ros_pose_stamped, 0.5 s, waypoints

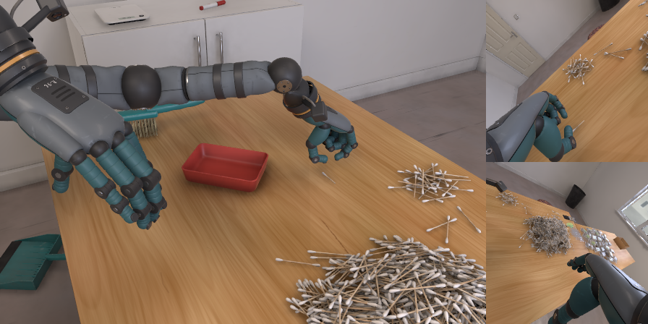R 375 74 244, 0 0 -100, 100 0 0, 96, tips 15 -12 123, 21 106 124, 4 106 125, -13 107 122, -28 104 102. L 567 520 40, 0 0 -100, -80 -61 0, 6, tips 17 -32 106, 18 -63 108, 6 -43 74, -10 -40 66, -22 -39 60. Camera 629 -227 524, -26 79 -55, 95 31 -1
right_pose: {position: {x: 0.3748, y: 0.0740, z: 0.2443}, orientation: {x: -0.707, y: -0.707, z: 0.001, w: 0.000}}
right_gripper: {position: 0.0960}
right_thumb: {thumb_x: 0.0149, thumb_y: -0.0120, thumb_z: 0.1231}
right_index: {index_x: 0.0211, index_y: 0.1056, index_z: 0.1242}
right_middle: {middle_x: 0.0039, middle_y: 0.1063, middle_z: 0.1253}
right_ring: {ring_x: -0.0126, ring_y: 0.1067, ring_z: 0.1216}
right_little: {little_x: -0.0282, little_y: 0.1043, little_z: 0.1022}
left_pose: {position: {x: 0.5669, y: 0.5197, z: 0.0397}, orientation: {x: 0.896, y: -0.444, z: 0.000, w: 0.002}}
left_gripper: {position: 0.0064}
left_thumb: {thumb_x: 0.0174, thumb_y: -0.0317, thumb_z: 0.1065}
left_index: {index_x: 0.0179, index_y: -0.0629, index_z: 0.1079}
left_middle: {middle_x: 0.0061, middle_y: -0.0434, middle_z: 0.0742}
left_ring: {ring_x: -0.0099, ring_y: -0.0402, ring_z: 0.0662}
left_little: {little_x: -0.0215, little_y: -0.0392, little_z: 0.0597}

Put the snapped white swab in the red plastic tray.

right_pose: {position: {x: 0.3748, y: 0.0741, z: 0.2443}, orientation: {x: -0.707, y: -0.707, z: 0.000, w: 0.000}}
left_pose: {position: {x: 0.5669, y: 0.5205, z: -0.0049}, orientation: {x: 0.895, y: -0.445, z: 0.000, w: 0.003}}
left_gripper: {position: 0.0063}
left_thumb: {thumb_x: 0.0175, thumb_y: -0.0316, thumb_z: 0.1065}
left_index: {index_x: 0.0176, index_y: -0.0627, index_z: 0.1083}
left_middle: {middle_x: 0.0060, middle_y: -0.0438, middle_z: 0.0735}
left_little: {little_x: -0.0205, little_y: -0.0392, little_z: 0.0595}
